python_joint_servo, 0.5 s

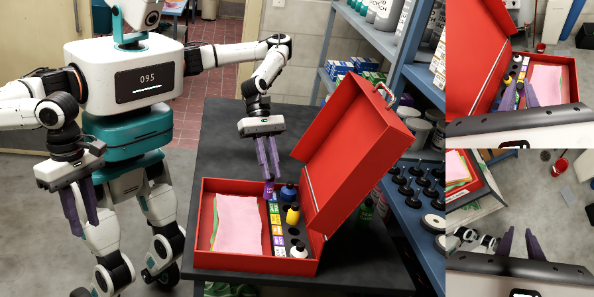R joints 107 73 -90 112 -84 94 27, 434 -351 177, 17 3 -98, 21 -98 1, 32. L joints 110 56 -110 125 -121 52 59, 533 150 158, 65 -28 -71, -40 -92 0, 21. Torso joints 323. Base. Camera 1078 -620 780, -60 62 -51, 68 73 9
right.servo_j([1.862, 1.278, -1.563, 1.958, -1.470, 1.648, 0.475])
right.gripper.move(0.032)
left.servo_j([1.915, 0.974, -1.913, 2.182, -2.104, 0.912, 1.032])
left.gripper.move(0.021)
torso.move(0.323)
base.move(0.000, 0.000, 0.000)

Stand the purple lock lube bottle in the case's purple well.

right.servo_j([1.859, 1.280, -1.564, 1.959, -1.471, 1.644, 0.474])
left.servo_j([1.849, 0.662, -1.860, 2.001, -2.205, 1.138, 1.404])
left.gripper.move(0.015)
torso.move(0.324)
